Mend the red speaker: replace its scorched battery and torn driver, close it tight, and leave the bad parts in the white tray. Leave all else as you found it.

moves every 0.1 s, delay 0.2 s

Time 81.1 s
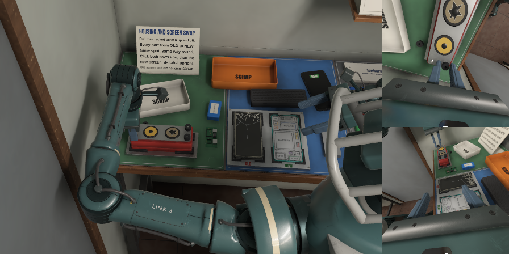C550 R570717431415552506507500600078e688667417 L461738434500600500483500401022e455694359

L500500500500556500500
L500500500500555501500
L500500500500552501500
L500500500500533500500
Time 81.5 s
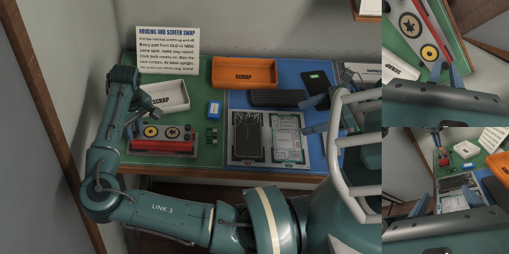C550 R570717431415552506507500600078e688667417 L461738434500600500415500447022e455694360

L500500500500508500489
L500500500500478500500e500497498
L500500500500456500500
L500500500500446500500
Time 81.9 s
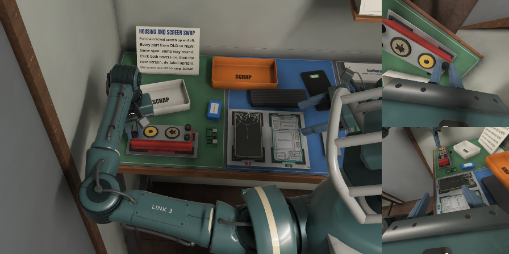C550 R570717431415552506507500600078e688667417 L461738434500600500408500460017e455694360

L500500500500444499500
L500500500500444499500e500499498
L500500500500444500490
L500500500500444500500
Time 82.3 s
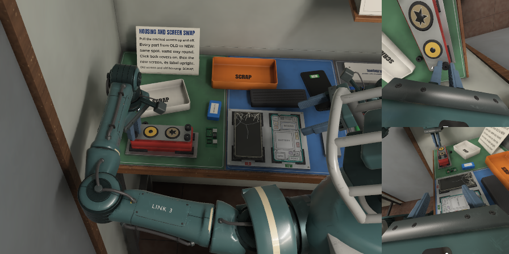C550 R570717431415552506507500600078e688666417 L461738434500600500467500406017e455693360

L500500500501444500500
L500500500501444500500e500498498
L500500500500445500500
L500500501500444500500
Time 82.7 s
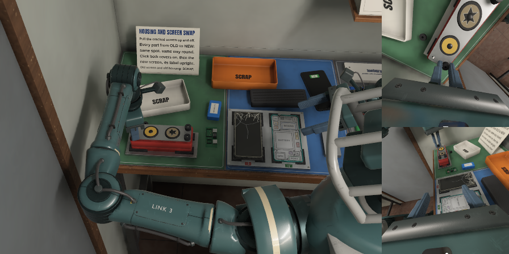C550 R570717431415552506507500600078e688667417 L461738433500600500548500412016e455693359

L500500501501444500500
L500500500501444500500e500498499
L500500500501444500500
L500500500501445500500
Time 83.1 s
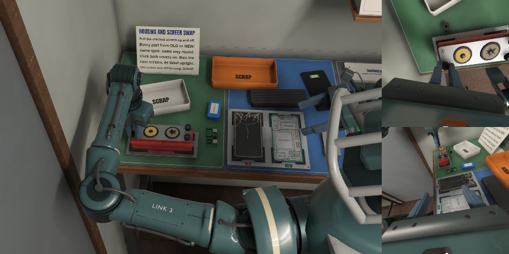C550 R570717431415552506507500600078e688667417 L461738434500600500597500477016e455693360

L500500500500444500500
L500500500500444500500e500499498
L500500500501445500500
L500500500501444500500
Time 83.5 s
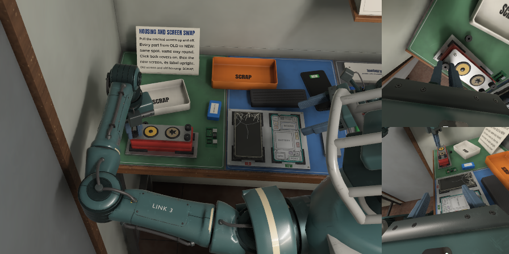C550 R570717431415552506507500600078e688667417 L461738434500600500583500556016e455693360

L500500500500444500500e500499498
L499500500500444500500
L499500500501444500500
L500500500501444500500
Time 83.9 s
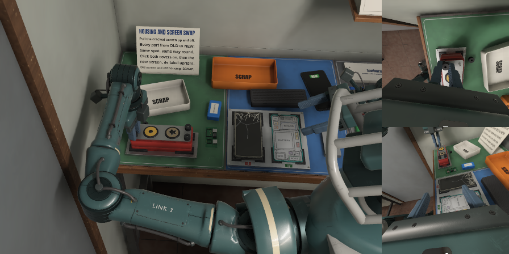C550 R570717431415552506507500600078e688667417 L461738434500600499514501599016e455693360

L500500500501444500500e500497499
L500500500500444500500
L500500500500448500500
L500500500501467500500
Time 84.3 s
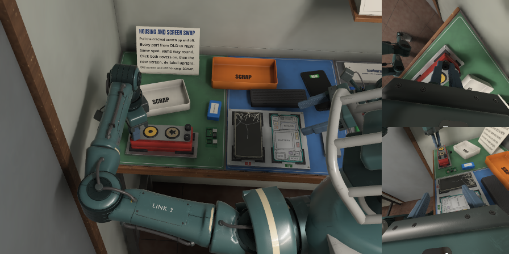C550 R570717431415552506507500600078e688667417 L461738434500600500436500577016e455692359

L500500500501488500500
hold
hold
L500500500500523500510
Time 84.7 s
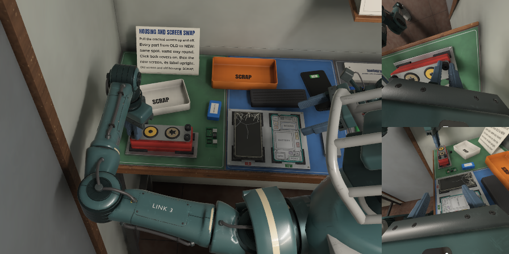C550 R570717431415552506507500600078e688667417 L461738434500600500416500555016e455692359

L500500500500547501505
L500500500500555501500e500499499
L500500500500555500500
L500500500500556500500
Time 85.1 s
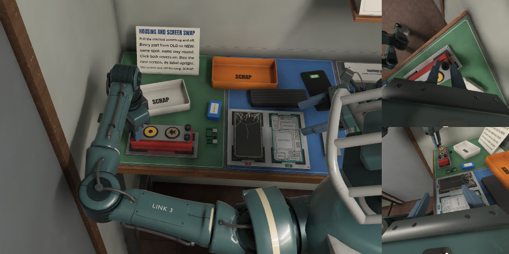C550 R570717431415552506507500600078e688667417 L461738434500600500457500590021e455692359

L500500500500556500500
L500500500500556500500e500499499
L500500500500556500500
L500500500500556501500
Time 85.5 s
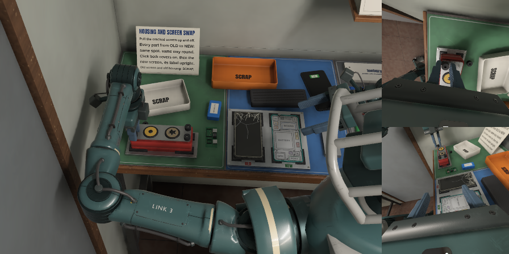C550 R570717431415552506507500600078e688667417 L461738434500600500538500593021e455693359

L499500500500555501500
L500500500499555500500e501497501
Re500500500 L500500500499556500500
L500499501500556501500
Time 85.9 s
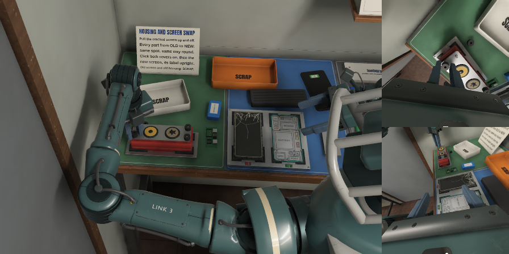C550 R570717431415552506507500600078e688668416 L461738434500600500594500534021e455693359

L500500500500555500500
L500501499500555500500
L500500500500556500500
L500500500500556501500
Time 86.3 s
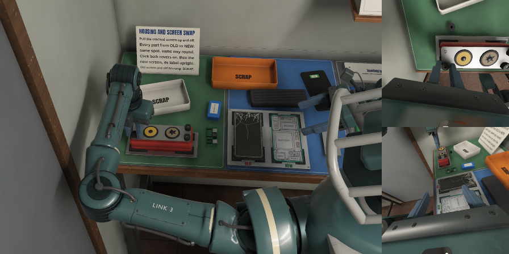C550 R570717431415552506507500600078e688667417 L461738434500600500588500453021e455692359

L500500500500556501500
L500500500500556500500
L500500500500556500500
L500500500500556501500e500499499
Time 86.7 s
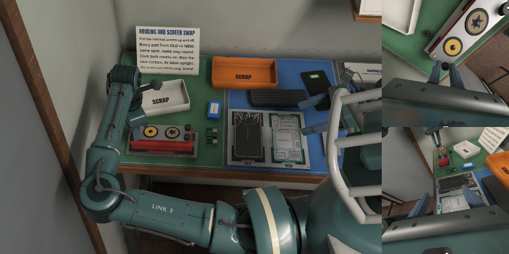C550 R570717431415552506507500600078e688667417 L461738434500600500524500403021e455693360

L500500500500556501500
L500500500500555500500
L500500500499555500500
L500500500500556501500e500499499
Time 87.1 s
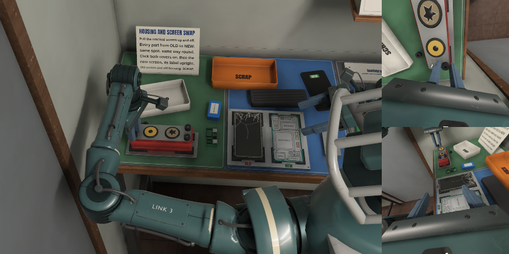C550 R570717431415552506507500600078e688667417 L461738434500600500444500417021e455694359

L500500500500552500500
L500500500500533500500
L500500500500508500490
L500500500500478500500
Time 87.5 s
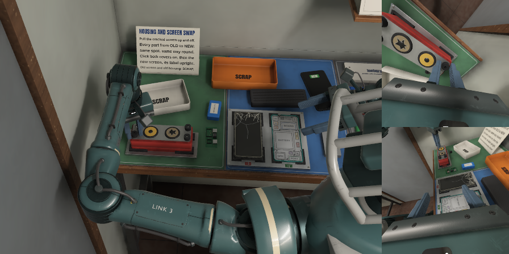C550 R570717431415552506507500600078e688667417 L461738434500600500404500472021e455694360

L500500500500456500500
L500500500500446500500e500498499
L500500500500444500500
L500500500500444499500
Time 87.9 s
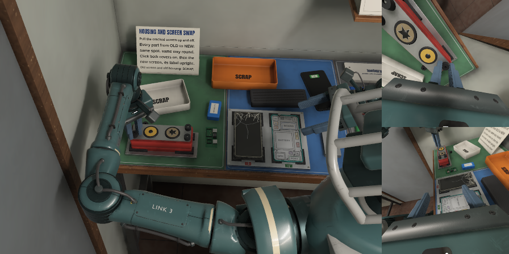C550 R570717431415552506507500600078e688667417 L461738434500600500431500427017e455693360

L500500500500444499490
L500500500501444500500e500498498
L500500500501445500500
L500500500500444500500
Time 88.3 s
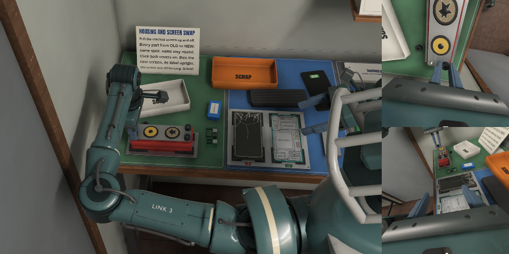C550 R570717431415552506507500600078e688667417 L461738434500600500508500400016e455693360

L500500501500444500500
L500500500501444500500e500498499
L500500500501444500500
L500500500501444500500
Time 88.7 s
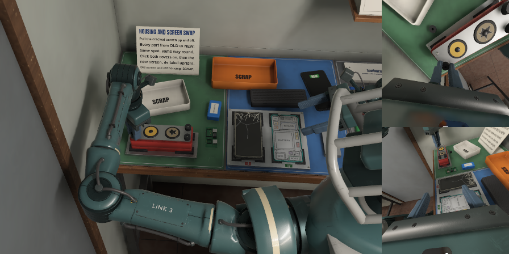C550 R570717431415552506507500600078e688667417 L461738434500600500579500439016e455693360

L500500501500444500500
L500500501500445500500e500499498
L500500500501445500500
L500500500501444500500
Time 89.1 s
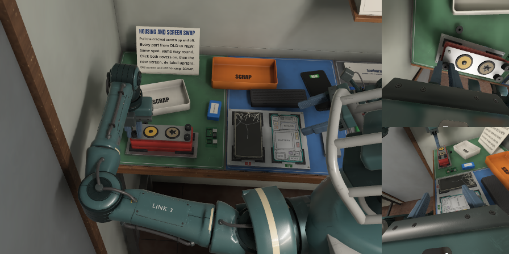C550 R570717431415552506507500600078e688667417 L461738434500600499598500518016e455693360

L500500500501444500500
L500500500500444500500e500498498
L500500500500444500500
L500500500500445500500
